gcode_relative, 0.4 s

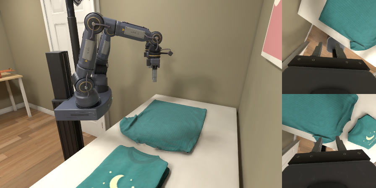R 482 -212 352, 1 0 -100, 0 -100 0, 45. L 481 218 352, 0 0 -100, -1 -100 0, 45. Base. Camera 391 -1100 580, 1 94 -34, 100 -2 -1

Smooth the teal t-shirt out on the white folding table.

T1 G91 G1 X0.4 Y0.9 Z0.0
T2 G91 G1 X0.5 Y1.2 Z-0.4
M100 (base) 80.7 84.1 -12.1
